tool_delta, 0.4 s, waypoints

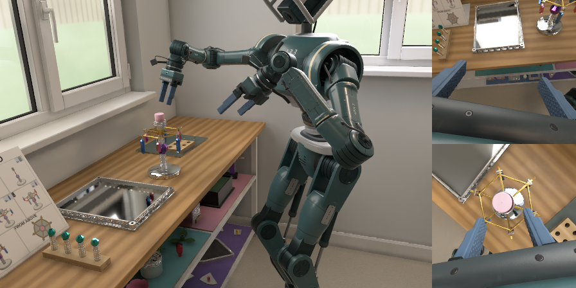R -214 354 1550, -31 93 -20, -53 0 85, 58. L 39 305 1170, -69 68 23, 53 27 80, 110. Base. Camera 660, -1 33 94, 100 3 0

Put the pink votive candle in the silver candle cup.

R489500426500499500500 L500500500
